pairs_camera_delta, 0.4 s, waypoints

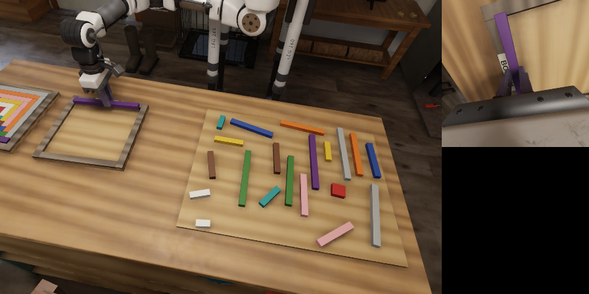R -361 -150 839, -1 61 79, -11 79 -61, 16. Base. Camera 641, 6 -61 -79

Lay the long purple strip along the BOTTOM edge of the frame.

position x=-3 y=+4 z=+7 rotation rx=+0.2 ry=-0.8 rz=+0.7 grip=-8
